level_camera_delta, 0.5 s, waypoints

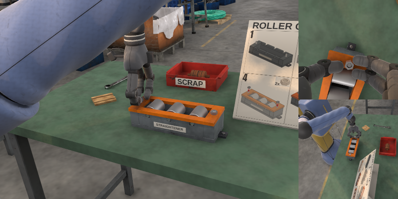R -59 384 827, -1 100 0, 28 0 96, 16, tips 0 -21 158, 15 18 160, -15 18 160. Base. Camera 1306, -4 42 91, 100 8 0

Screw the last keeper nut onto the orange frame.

R502500500500396500499t500501500i500500500m500501500 B500500500
